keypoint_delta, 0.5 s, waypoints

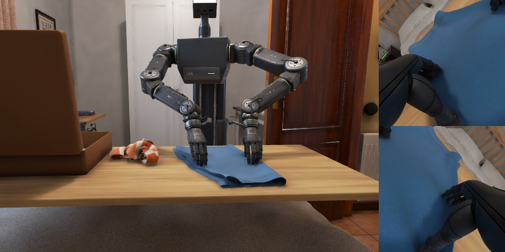R 41 271 932, 0 100 -1, 24 -1 -97, 81, tips 13 -10 103, 18 89 104, 3 90 105, -11 90 102, -23 88 86. L 223 272 951, 0 100 -1, 6 1 100, 81, tips 13 10 103, 18 -89 104, 3 -89 106, -11 -90 102, -23 -88 86. Base. Camera 1090, 0 15 99, 100 0 0

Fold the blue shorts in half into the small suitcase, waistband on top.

R500508501t500501501i500500501m500500500r501500500l500500500 L500507500500501496500501505t500499501i500500501m500500500r500500500l500500501 B500500500
